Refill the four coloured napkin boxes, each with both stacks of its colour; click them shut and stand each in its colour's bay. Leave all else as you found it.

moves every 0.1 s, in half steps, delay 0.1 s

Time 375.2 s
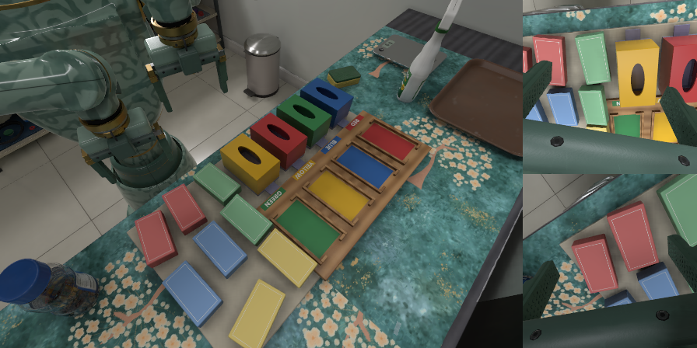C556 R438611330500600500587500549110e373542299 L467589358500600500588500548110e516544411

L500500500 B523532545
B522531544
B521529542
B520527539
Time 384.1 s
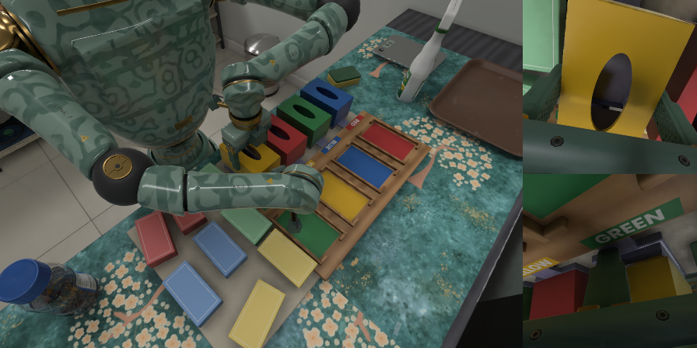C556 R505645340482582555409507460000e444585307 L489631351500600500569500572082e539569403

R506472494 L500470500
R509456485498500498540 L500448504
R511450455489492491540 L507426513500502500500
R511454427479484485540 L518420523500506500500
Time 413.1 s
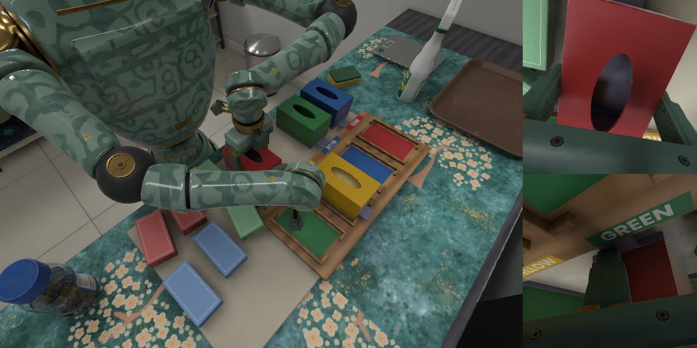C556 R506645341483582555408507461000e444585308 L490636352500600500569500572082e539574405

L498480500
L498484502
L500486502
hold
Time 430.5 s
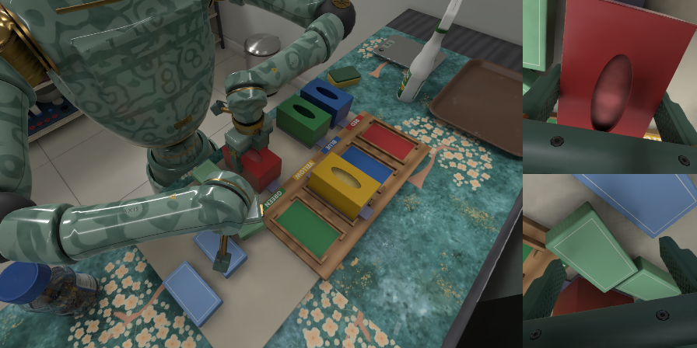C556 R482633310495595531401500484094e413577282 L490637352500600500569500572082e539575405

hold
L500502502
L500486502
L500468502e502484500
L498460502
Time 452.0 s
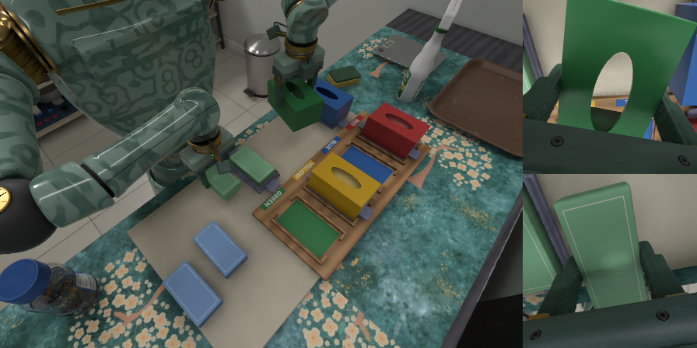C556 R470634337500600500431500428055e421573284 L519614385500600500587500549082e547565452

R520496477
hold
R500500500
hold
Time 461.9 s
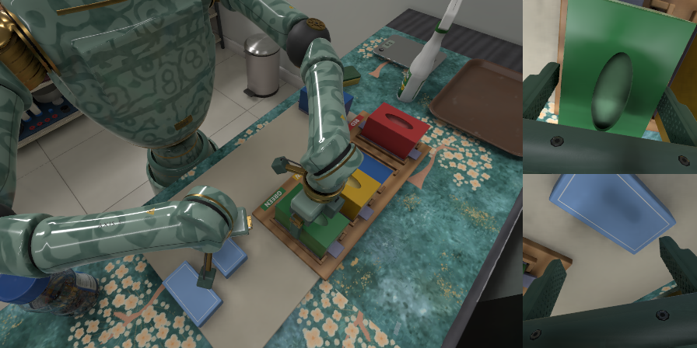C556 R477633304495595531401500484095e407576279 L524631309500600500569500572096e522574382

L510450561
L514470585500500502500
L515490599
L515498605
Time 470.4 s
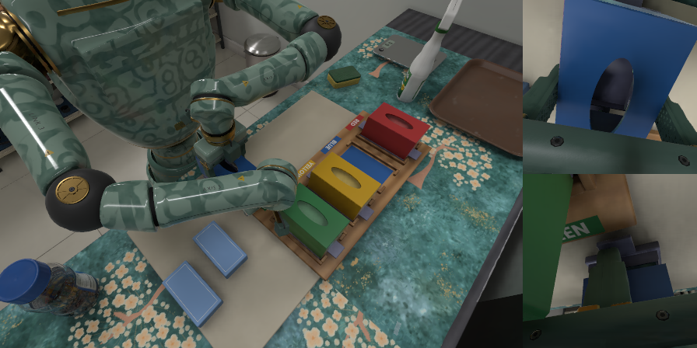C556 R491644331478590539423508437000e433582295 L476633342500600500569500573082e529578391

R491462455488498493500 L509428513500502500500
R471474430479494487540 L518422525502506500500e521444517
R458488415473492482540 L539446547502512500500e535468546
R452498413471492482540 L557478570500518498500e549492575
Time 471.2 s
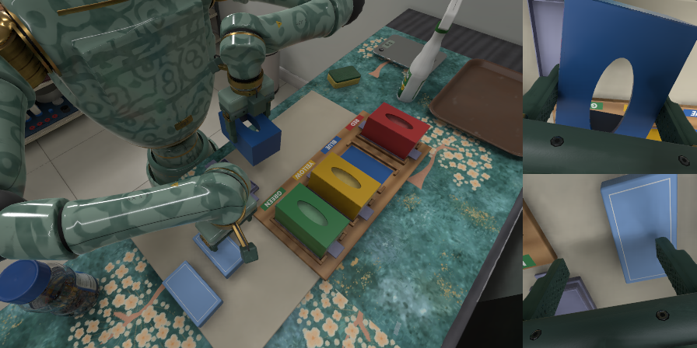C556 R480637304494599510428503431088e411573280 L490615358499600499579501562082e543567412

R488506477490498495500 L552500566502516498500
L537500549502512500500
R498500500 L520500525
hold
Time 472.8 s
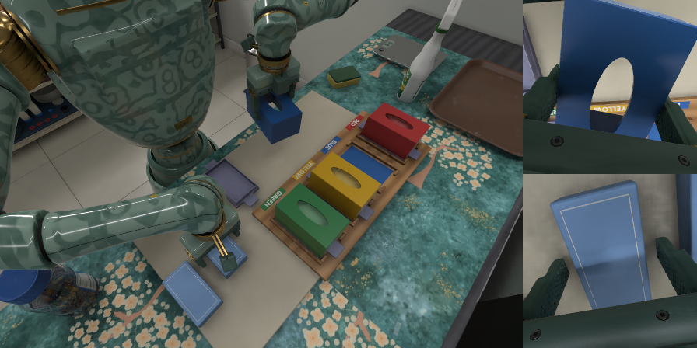C556 R473646298500600500430500429088e404576279 L504615375500600500587500549082e548568432

R498498502500500500463
hold
hold
hold
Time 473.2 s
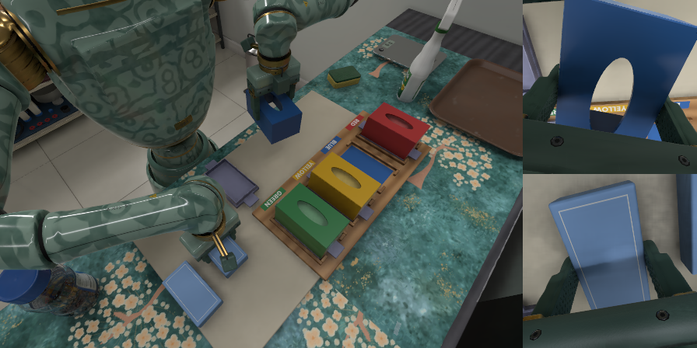C556 R473646298500600500430500429061e404576279 L504615375500600500587500549082e548568432

R500496500
R500478500
R498458504
R493446520500500500492 L498498502
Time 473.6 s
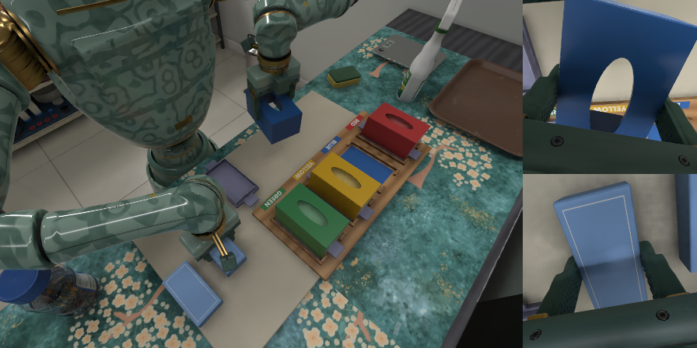C556 R473644298500600500430500429056e404575278 L504615375500600500587500549082e548568432

R485444541
R478462563500498500500
R471488574500498500504
R476502563
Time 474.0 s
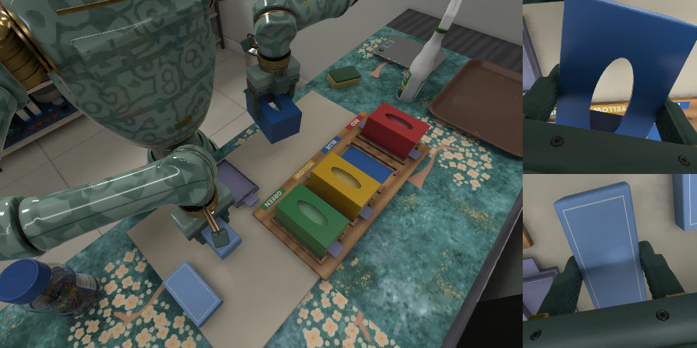C556 R471634304500600499430500429055e403570278 L504615375500600500587500549082e548568432

R483504545
R490502523
R495502508502498500500
R498500502
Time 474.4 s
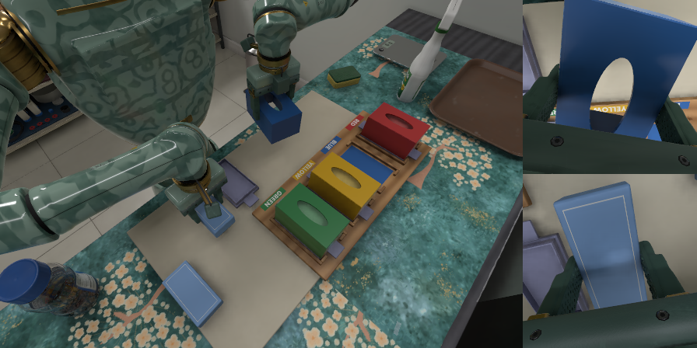C556 R466634316500600499430500428056e405572278 L504615375500600500587500549082e548568432

hold
R502498504
R508502527
R518504553
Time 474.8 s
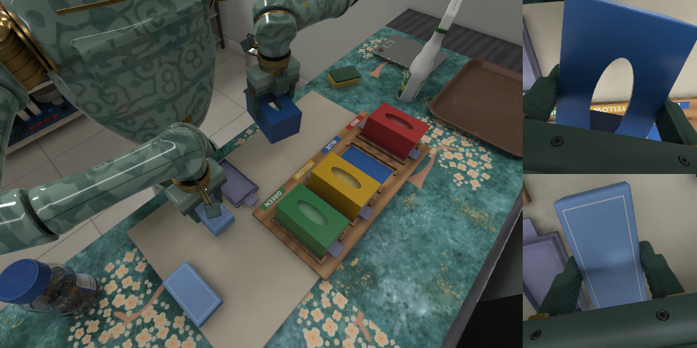C556 R466635317500600500431500428056e404572278 L504615375500600500587500549082e548568432

R527504578
R532506592
R528508586
R521508570
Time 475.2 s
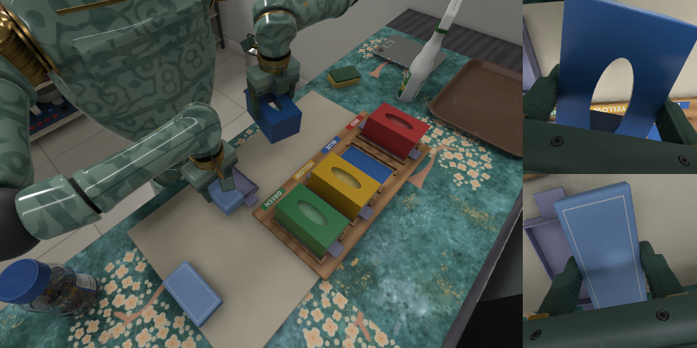C556 R471636330500600500431500428056e418575283 L504615375500600500587500549082e548568432

R513510547
R508512525
R503516510
R500518504
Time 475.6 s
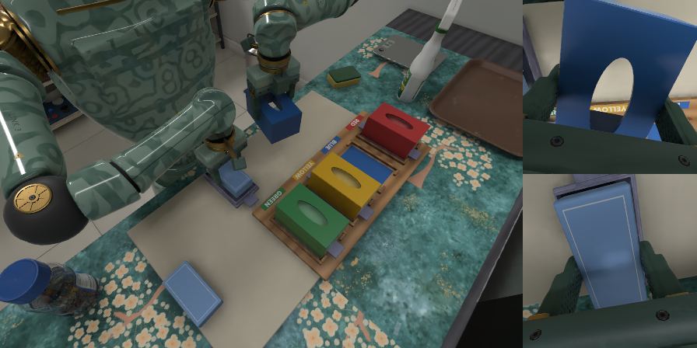C556 R475638343500600500431500428056e427578289 L504615375500600500587500549082e548568432

R498520500
R498520500500500500523
hold
R500502500
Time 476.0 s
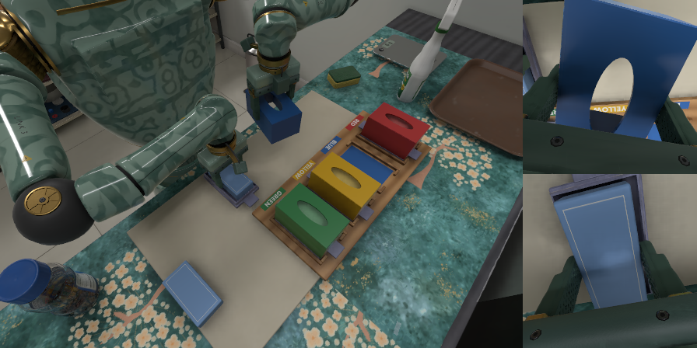C556 R475642344500600500431500428058e427581290 L504615375500600500587500549082e548568432

hold
R500494500
R498474498
R497452490500500500510
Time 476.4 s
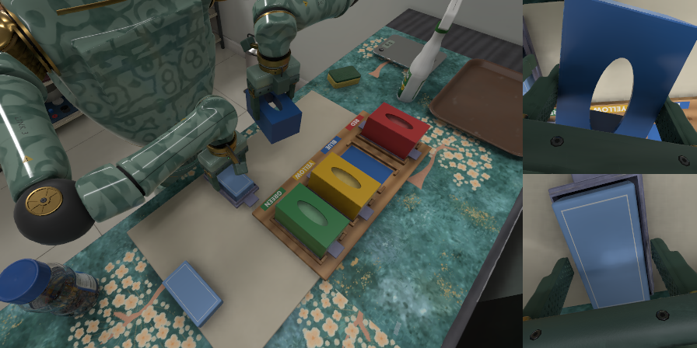C556 R475642344500600500431500428079e427581290 L504615375500600500587500549082e548568432

R493450457
R487458425
R482466407
R483474401
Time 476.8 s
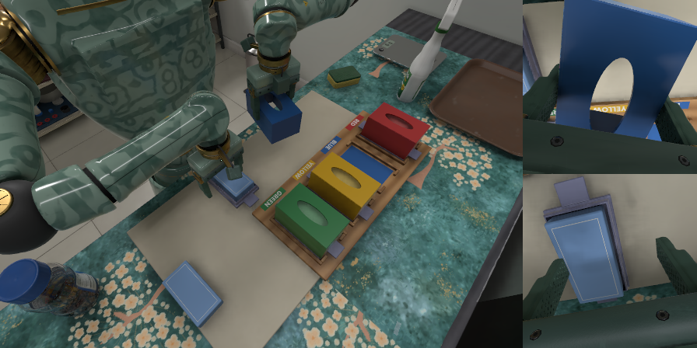C556 R473632332500600500431500428089e421574284 L504615375500600500587500549082e548568432

R483488401498498500500
R483498401
R483504399500498502500
R483506399
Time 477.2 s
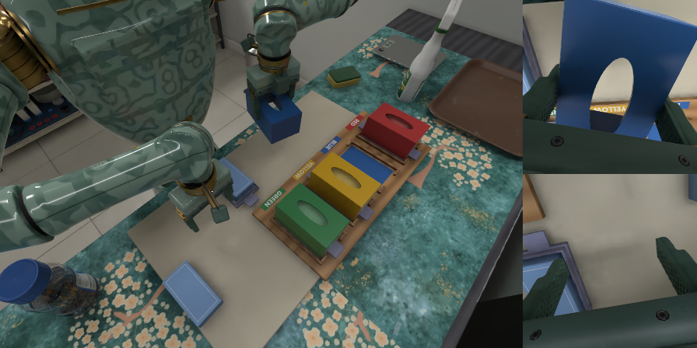C556 R470630309500600500432500427089e406569278 L504615375500600500587500549082e548568432

R483510401
R483518401498498500500
R483526403
R482532409
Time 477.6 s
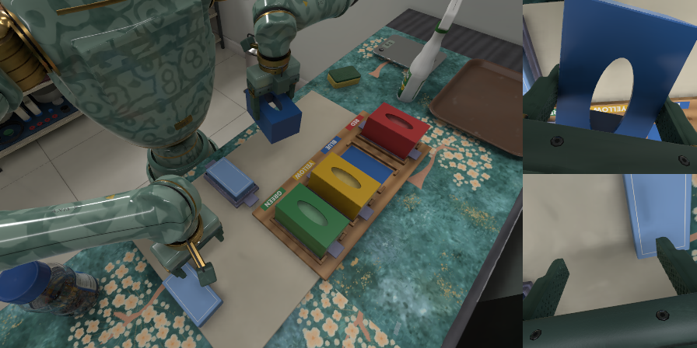C556 R467633290500600500433500426089e396568276 L504615375500600500587500549082e548568432

R485528427
R490520447
R496510474
hold
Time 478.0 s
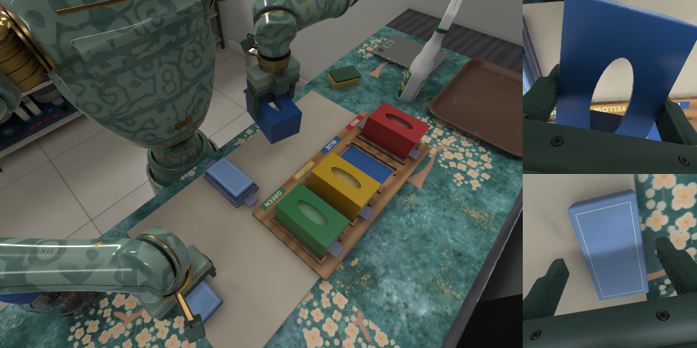C556 R463639272500600500433500426089e392570276 L504615375500600500587500549082e548568432

hold
hold
R500498500
hold
R496506506
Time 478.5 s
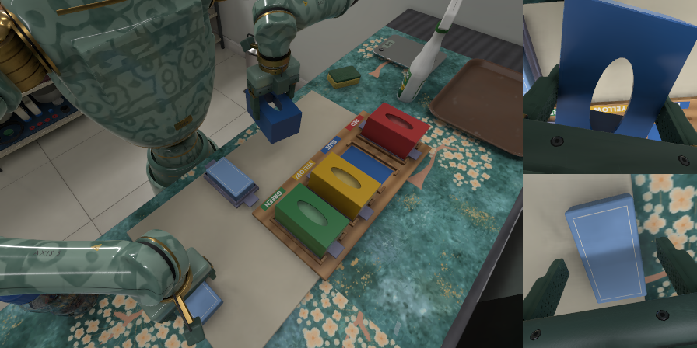C556 R463639272500600500433500426089e392570276 L504615375500600500587500549082e548568432

R487518513
R485526513
R491532507
R498526504
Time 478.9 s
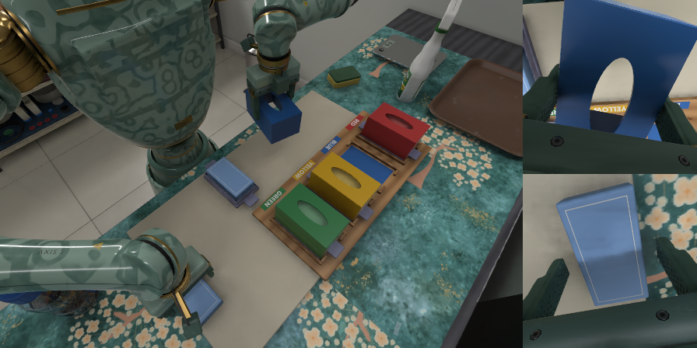C556 R462643274500600500433500426089e390571276 L504615375500600500587500549082e548568432

R500512502
hold
hold
R500498500500500500463
hold
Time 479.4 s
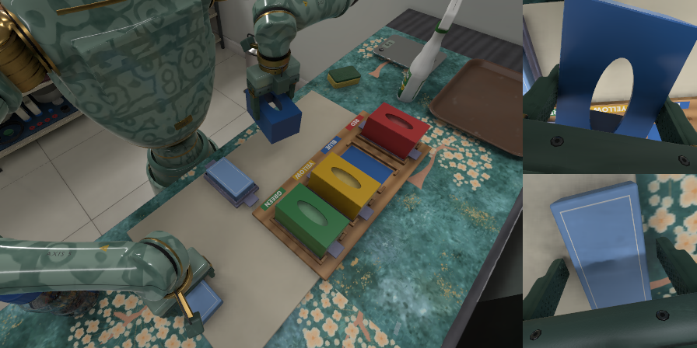C556 R461646274500600500433500426089e391573276 L504615375500600500587500549082e548568432

hold
hold
R498486500
R498466500
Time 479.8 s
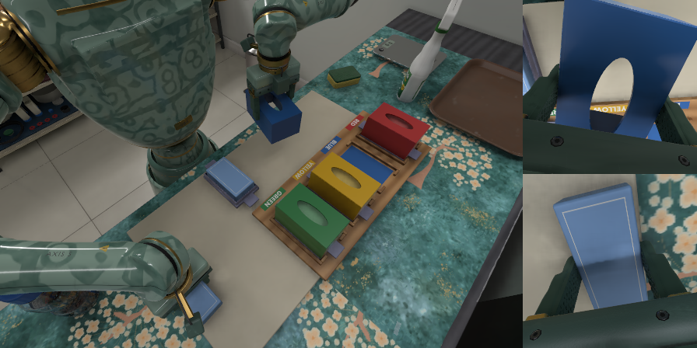C556 R461646274500600500433500426057e391573276 L504615375500600500587500549082e548568432

R501448514500500500491
R506440536
R508448561
R511468581500502500504
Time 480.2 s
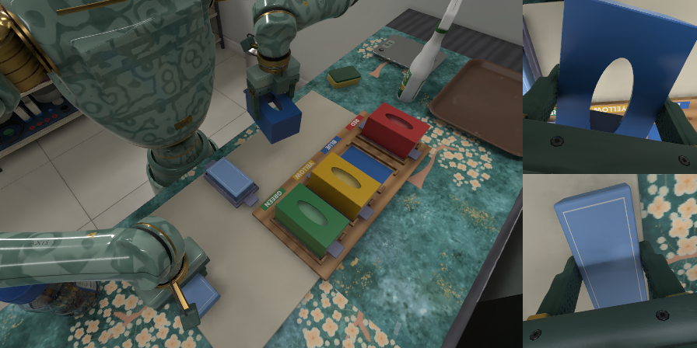C556 R462636278500600500433500426056e390569275 L504615375500600500587500549082e548568432

R512484591
R510492595502502500500
R510496595502502500500
R512502593500502500500
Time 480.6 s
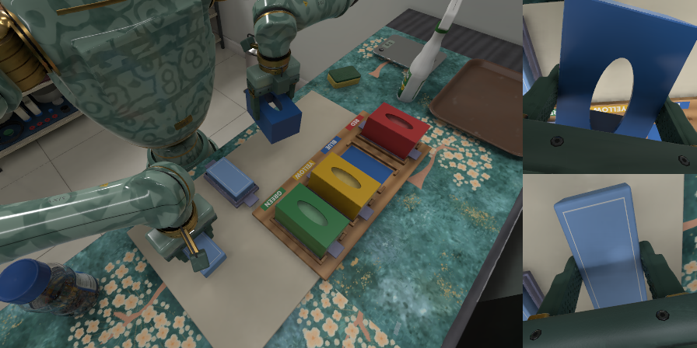C556 R464632294500600499432499427056e395568276 L504615375500600500587500549082e548568432

R511506581
R506506563
R503502538502502500500
R501500514
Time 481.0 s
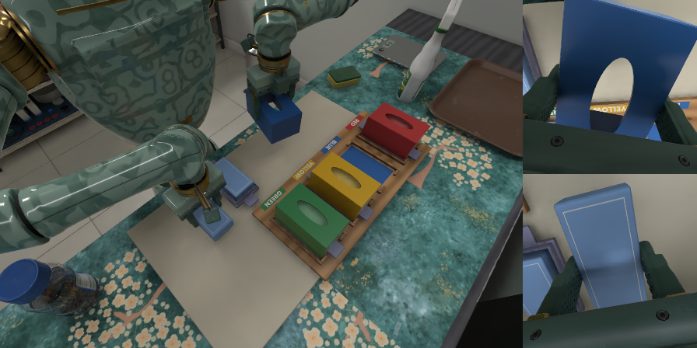C556 R466632313500600499431499427056e404571278 L504615375500600500587500549082e548568432

hold
hold
hold
R508498529
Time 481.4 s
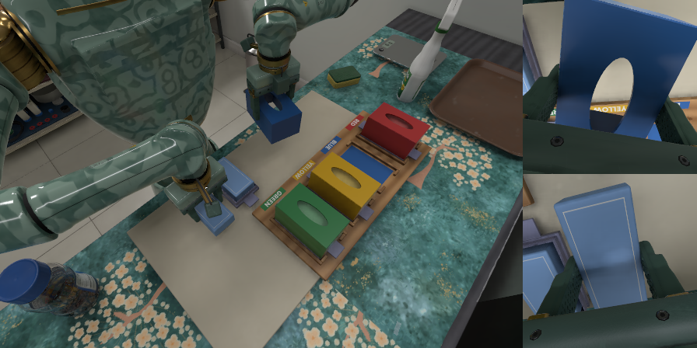C556 R466633316500600500431500428056e405571278 L504615375500600500587500549082e548568432

R518498557
R527496582
R530496594
R526498586
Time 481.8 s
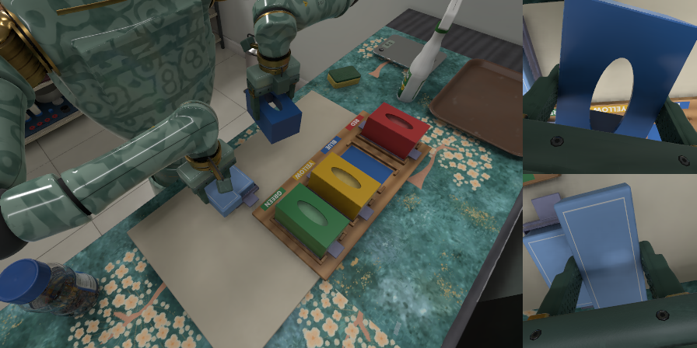C556 R471632330499600500431499428056e414572281 L504615375500600500587500549082e548568432

R521502568
R513506545
R506510524
R501516510
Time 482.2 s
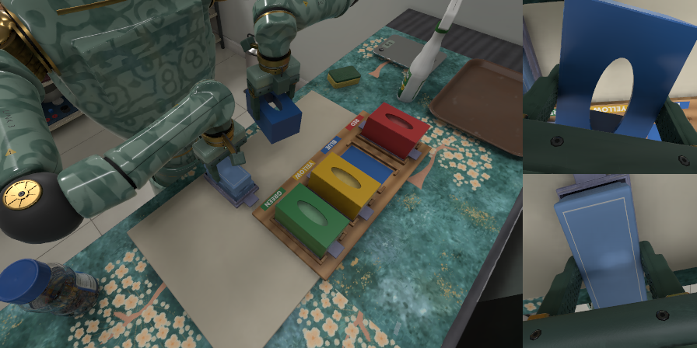C556 R475633343499600500431499428056e427575288 L504615375500600500587500549082e548568432

R500518502500500498523
R498512500
hold
hold
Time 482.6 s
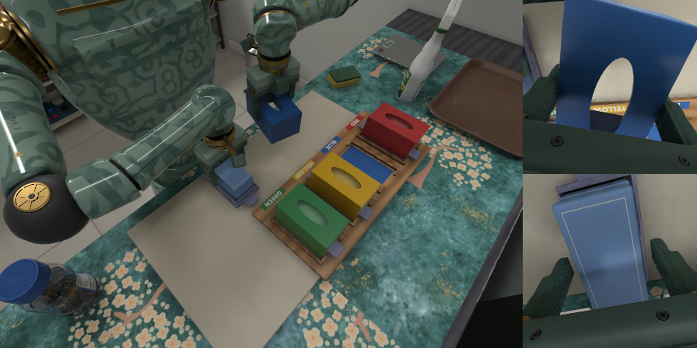C556 R475636343500600500430500428079e427577289 L504615375500600500587500549082e548568432

R500498500
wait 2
R509476493 L483500481500494500500
R513456479502502502500 L465502460500488500500
R506460446508518505500 L450504440500484500500e484500415
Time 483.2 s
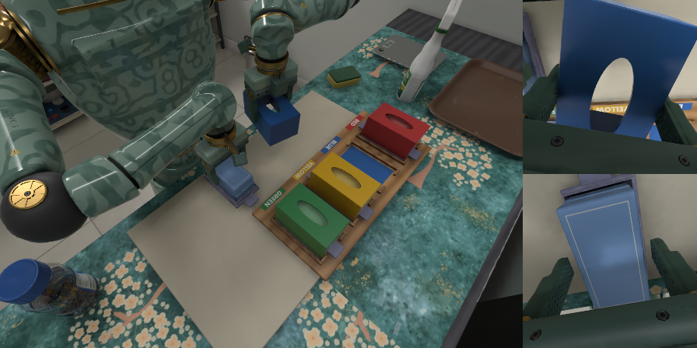C556 R476634343500600500431500428079e427576289 L503615374500600500586500550082e547568430

R495476420516536507500 L439506428500482500500e475502400
R486494407519544509500 L433506421498480500500e465498397
R484504405521548511516 L433506421498478500500e460496403
R484512407521550511500 L435506425498478500500e456498411
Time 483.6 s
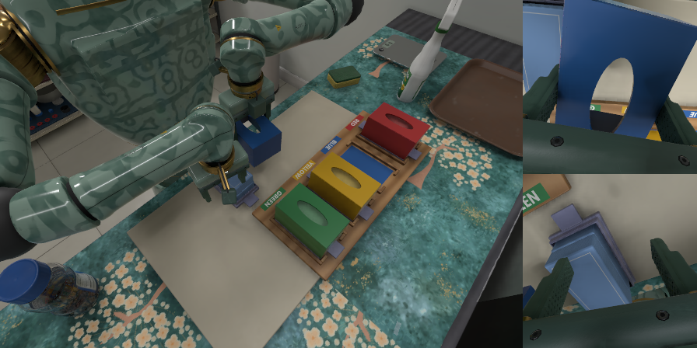C556 R475629324496599513414503450079e416574282 L489617356500600501577499563082e542567409

R484518409519546511500 L438508432498480502500e453502423
R485518427515538509500 L453510447498488502500e462506445
R489512449512528507500 L470516466498494500500e472514466
R496506474506514504500 L485526485
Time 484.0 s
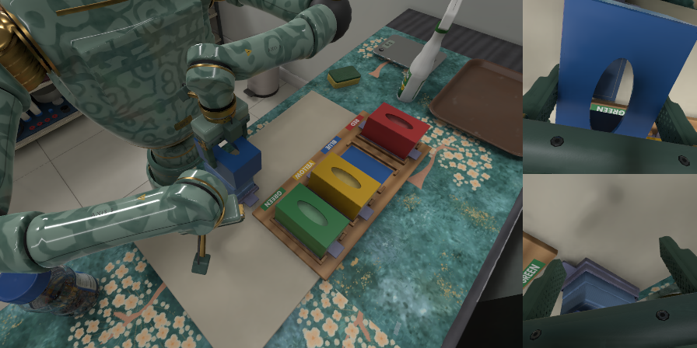C556 R472633306495596529402501480095e404578279 L477619343500600500569500572082e532567392

L496534496
L500542500
L500546502
L498544502
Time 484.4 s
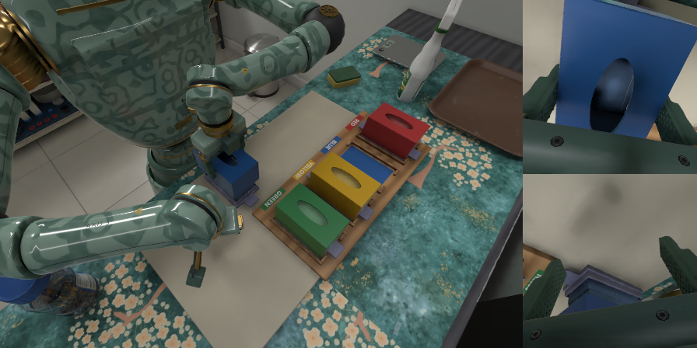C556 R472633304495595531401500484095e403578279 L476626342500600500569500573082e530573390

L500536502
L500526500
L500518500
Le498514502
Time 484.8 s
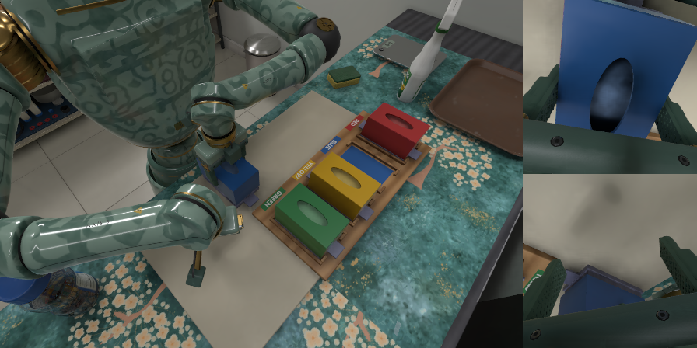C556 R472633304495595530401500484095e403578279 L476635342500600500569500573082e529579391

L500502502
hold
hold
L498508500
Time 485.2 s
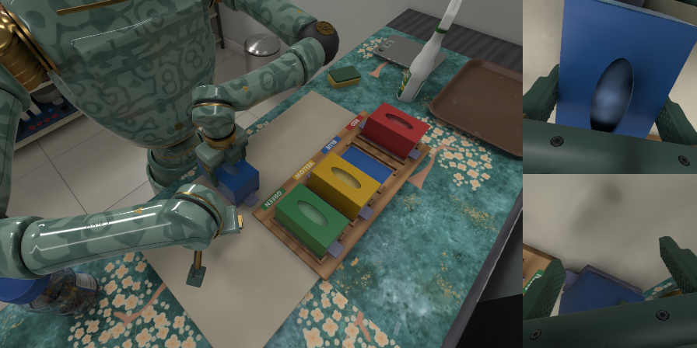C556 R472633304495595530401500483095e403578279 L476636342500600500569500573082e529581391

L498518500
L500520500
L500522502
L500524502
